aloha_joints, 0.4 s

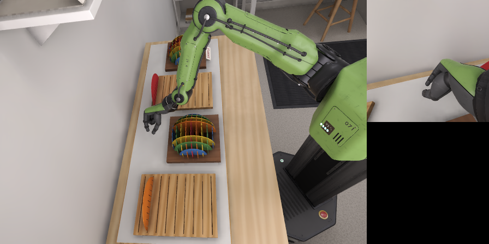R joints -53 135 105 -32 -161, 592 -388 67, 50 36 -79, 58 -82 -1, 5, tips 15 33 125, 15 61 126, 7 43 74, -10 41 65. Torso joints 641. Base. Camera 546 135 843, -10 -53 -84, -90 40 -15
[-0.920, 2.357, 1.830, -0.555, -2.815, 0.05, 0.015, 0.033, 0.125, 0.015, 0.061, 0.126, 0.007, 0.043, 0.074, -0.010, 0.041, 0.065, 0.641, 0.000, 0.000, 0.000]

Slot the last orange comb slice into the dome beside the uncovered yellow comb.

[-0.924, 2.356, 1.828, -0.555, -2.813, 0.05, 0.015, 0.032, 0.125, 0.015, 0.061, 0.126, 0.007, 0.043, 0.073, -0.010, 0.040, 0.065, 0.683, 0.000, 0.000, 0.000]
